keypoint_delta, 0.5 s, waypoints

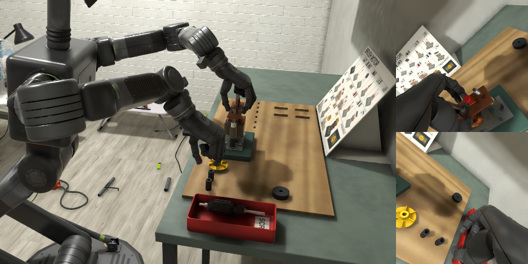R 34 492 838, 0 100 1, 98 0 -20, 15, tips 15 25 124, 15 68 125, 6 44 74, -9 40 66, -21 39 60. L 127 452 1087, 5 100 5, -98 4 20, 33, tips 15 -21 124, 23 -69 126, 6 -69 124, -10 -43 56, -22 -42 51. Base. Camera 601, 1 44 90, 100 -2 0

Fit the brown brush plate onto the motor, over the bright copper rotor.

R499500501496501499505500497t500499500i499501500m500499500r500500500l500500498 L501514499512499499484501505t501484496i500507499m500507498r500501500l501501501 B500500500
